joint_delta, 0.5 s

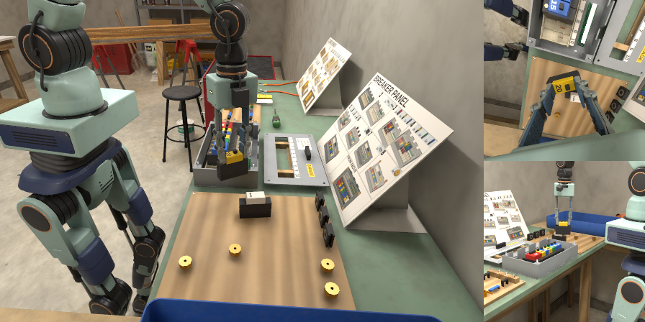R joints 4 22 3 121 -2 37 52, 438 -5 146, 1 0 -100, 78 63 0, 43. Torso joints 452. Base. Camera 580 -583 486, -17 83 -53, 98 21 1

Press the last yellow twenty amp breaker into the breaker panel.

R302475458602530425915490
